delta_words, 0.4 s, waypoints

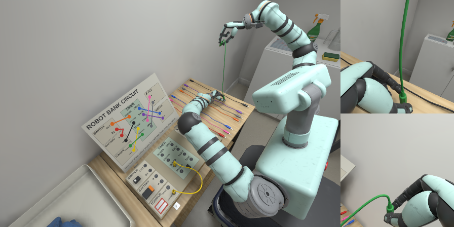R 225 379 757, -47 87 -18, -83 -36 43, 2, tips 13 29 104, 13 49 106, 6 38 55. L 267 693 675, 83 56 0, 4 -5 -100, 11, tips 13 -23 105, 13 -56 105, 5 -36 62. Base. Camera 1568, -7 77 64, 100 9 0

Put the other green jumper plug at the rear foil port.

R close 2t501507498i501493498m500500500 L right 0 close 11t500492500i501509500m500500500 B500500500
